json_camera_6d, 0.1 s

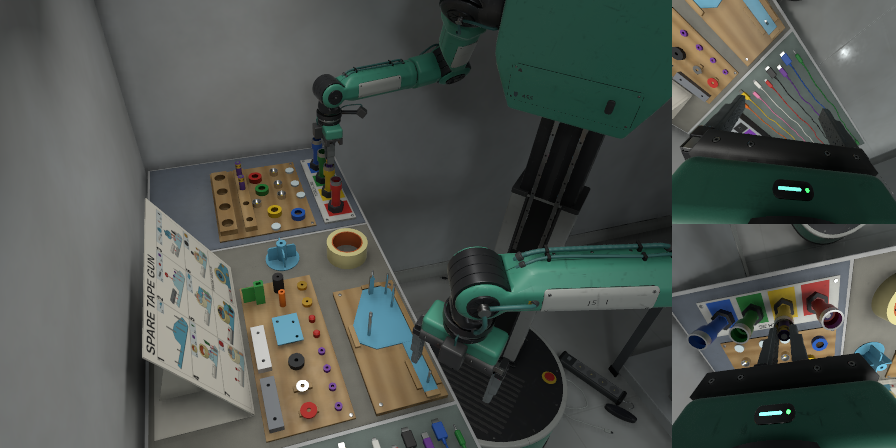R -19 -193 1429, 0 75 66, 27 64 -72, 17. L 180 232 764, 0 75 66, 82 37 -42, 110. Base. Camera 929, 1 -75 -66
{"right": {"position": [-0.019, -0.193, 1.429], "rotation": [0.963, -0.178, 0.204, 0.271, 0.635, -0.723], "gripper": 0.017}, "left": {"position": [0.180, 0.232, 0.764], "rotation": [0.565, -0.541, 0.623, 0.825, 0.375, -0.423], "gripper": 0.110}, "base": [0.000, 0.000, 0.000]}

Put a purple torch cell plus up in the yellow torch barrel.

{"right": {"position": [-0.018, -0.189, 1.433], "rotation": [0.963, -0.177, 0.205, 0.271, 0.635, -0.724], "gripper": 0.010}, "left": {"position": [0.180, 0.232, 0.764], "rotation": [0.565, -0.541, 0.623, 0.825, 0.374, -0.424], "gripper": 0.110}, "base": [0.000, 0.000, 0.000]}
